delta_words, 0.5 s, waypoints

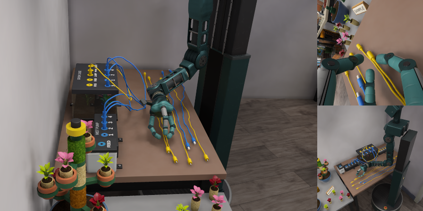R 79 701 1138, 15 56 -82, -9 83 55, 27, tips 0 -22 152, 19 11 153, -19 11 153. Base. Camera 1529, 4 45 89, 100 -8 0

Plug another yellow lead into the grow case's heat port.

R down 6 near 1 tipnear 2t500501500i500500500m499500500 B500500500
